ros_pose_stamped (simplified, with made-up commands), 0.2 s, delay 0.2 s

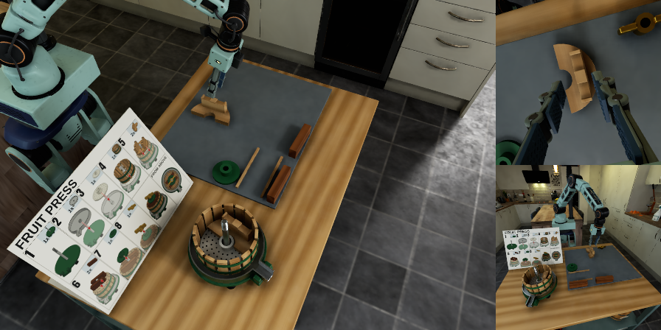R 474 259 1011, -27 -3 -96, -2 100 -2, 40. Base. Camera 948 -500 1867, -25 51 -82, 90 43 0
pose: {position: {x: 0.4736, y: 0.2592, z: 1.0114}, orientation: {x: 0.011, y: -0.990, z: 0.013, w: 0.138}}
gripper: {position: 0.0398}
base: {forward: 0.0000, left: 0.0000, turn_left: 0.000}

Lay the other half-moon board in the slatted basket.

pose: {position: {x: 0.4669, y: 0.2620, z: 0.9969}, orientation: {x: 0.009, y: -0.990, z: 0.013, w: 0.138}}
base: {forward: 0.0000, left: 0.0001, turn_left: 0.000}
